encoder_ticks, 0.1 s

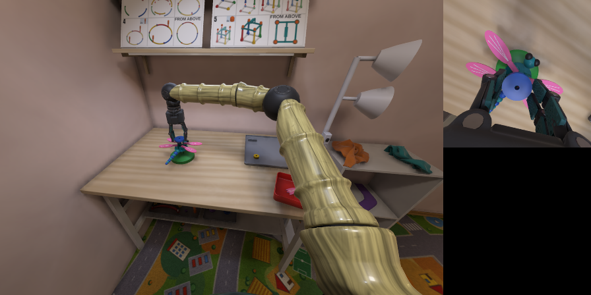R joints 112 21 72 73 -67 -87 -119, 880 -40 137, -1 0 -100, -21 -98 0, 53. Torso joints 403. Base. Head -19 33. Camera 135 -29 531, 79 -27 -55, -32 -95 0
3319,2287,2863,2881,1280,1059,690,53,403,0,0,2048,1833,2426

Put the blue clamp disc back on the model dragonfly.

3319,2289,2862,2884,1280,1060,690,44,403,0,0,2048,1834,2426
